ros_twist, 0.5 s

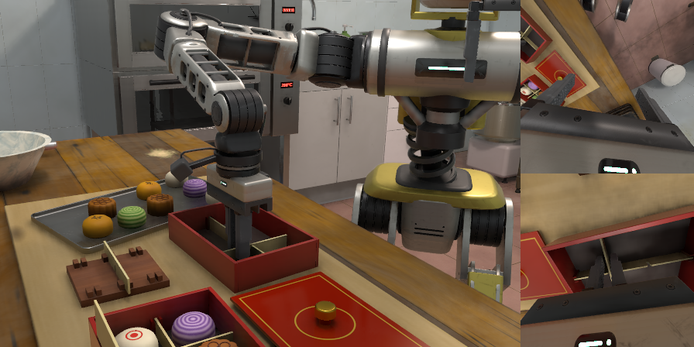R 417 -291 39, 0 0 -100, -64 -77 0, 13. L 398 69 312, 0 0 -100, 0 100 0, 110. Base. Camera 1115 -53 386, -92 -27 -30, -28 96 1

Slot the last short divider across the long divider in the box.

right_twist: {linear: {x: 0.000, y: -0.002, z: 0.044}, angular: {x: 0.00, y: 0.00, z: 0.00}}
right_gripper: {position: 0.018}
left_twist: {linear: {x: 0.000, y: 0.000, z: 0.000}, angular: {x: 0.00, y: 0.00, z: 0.00}}
left_gripper: {position: 0.110}
cmd_vel: {linear: {x: 0.000, y: 0.000}, angular: {z: 0.000}}
